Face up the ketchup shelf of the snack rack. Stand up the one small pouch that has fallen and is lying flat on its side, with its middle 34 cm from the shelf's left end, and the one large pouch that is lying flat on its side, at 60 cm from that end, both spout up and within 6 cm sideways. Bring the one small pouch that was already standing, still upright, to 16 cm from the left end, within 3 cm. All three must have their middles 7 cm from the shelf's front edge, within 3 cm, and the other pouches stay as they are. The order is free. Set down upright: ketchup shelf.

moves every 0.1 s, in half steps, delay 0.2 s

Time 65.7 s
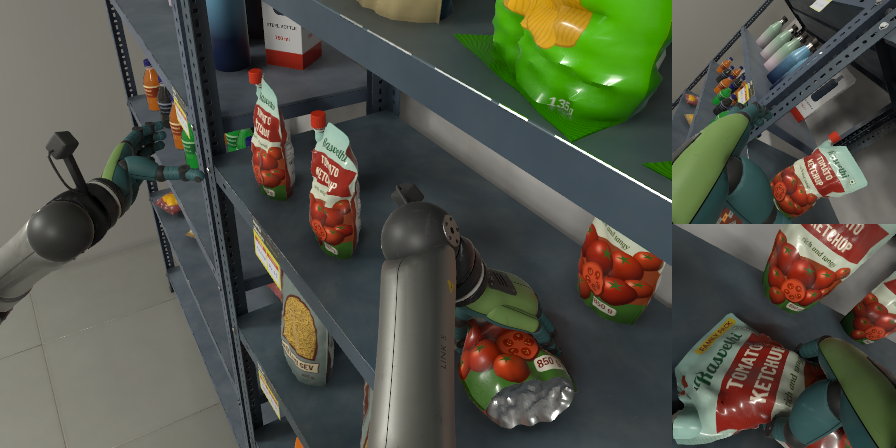C535 R544640386499600508598499521050t516516624i520582625m504579626r488595622l471606601e506621296 L444611452585504553553499415096t515536606i521370607m504370608r488369604l470376585e360666432

R495460497518512502500i500492499e501468480
R495462495523516503500t500522497i500490499m500487497r500499500e507480475
R493464493527520502500t501526496i500488499m501487497r500498500l500501499e511492474
R493468493529522502500t501528495i500487499m501486496e514498472
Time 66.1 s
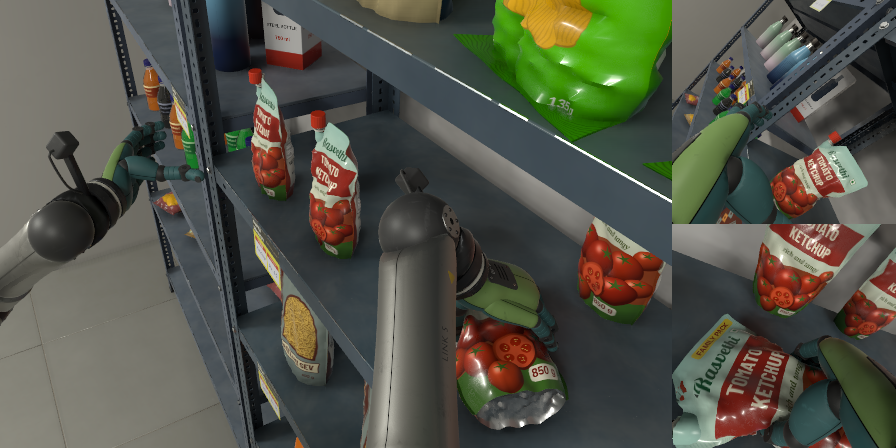C535 R543635386499598518599499514055t516510624i520583625m503577627r487594622l472604602e506615293 L444611452585504553553498415096t515536606i521370607m504370608r488369604l470376585e360666432

R493472493529520502500l500502499e513500474
R493474493528520500500t501525496m500487497r500498500l500502499e513500474
R493472493528522498500t502521497i500490499m500488497e511500476
R491472495528522498500t502518497i500492499m500489497l500499501e509502481
